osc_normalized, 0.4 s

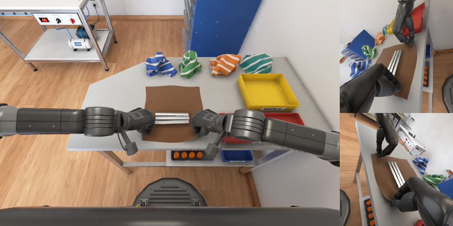R 328 -105 31, 2 2 -100, 74 67 2, 0, tips 13 40 125, 17 49 125, 3 47 126, -13 47 121, -27 49 109. L 331 85 31, 2 -2 -100, -67 74 -3, 0, tips 14 -44 125, 17 -52 126, 5 -46 125, -13 -47 122, -27 -49 110. Base. Head 0 55. Camera 88 0 553, 53 0 -85, 0 -100 0

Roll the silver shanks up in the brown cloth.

[0.006, -0.001, 0.032, 0.000, 0.000, 0.000, 1.00, 0.000, 0.000, 0.000, 0.000, 0.000, 0.000, 0.000, 0.000, 0.000, 0.000, 0.000, 0.000, 0.000, 0.000, 0.000, 0.009, 0.003, 0.032, 0.000, 0.000, 0.000, 1.00, -0.013, 0.141, 0.053, 0.013, -0.086, 0.032, -0.005, -0.053, 0.020, 0.000, -0.011, 0.001, 0.002, -0.010, 0.000, 0.000, 0.000, 0.000, 0.000, 0.000]
